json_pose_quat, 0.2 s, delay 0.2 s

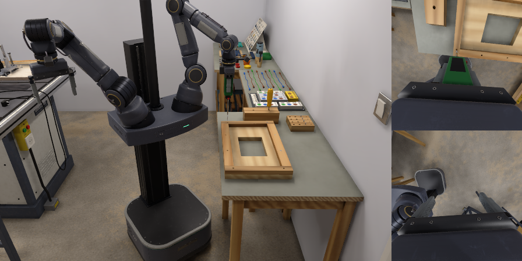R 205 -485 401, 0 0 -100, 0 -100 0, 110. L 200 302 242, 0 1 -100, 82 -57 0, 42. Base. Camera 1305 -619 810, -73 47 -49, 56 83 -2
{"right": {"position": [0.205, -0.485, 0.401], "rotation": [0.000, -1.000, 0.000, 0.000], "gripper": 0.110}, "left": {"position": [0.200, 0.302, 0.242], "rotation": [0.002, -0.886, -0.464, -0.002], "gripper": 0.042}, "base": [0.000, 0.000, 0.000]}

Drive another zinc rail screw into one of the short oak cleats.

{"right": {"position": [0.205, -0.484, 0.401]}, "left": {"position": [0.199, 0.304, 0.222], "rotation": [0.002, -0.886, -0.465, -0.001], "gripper": 0.032}}
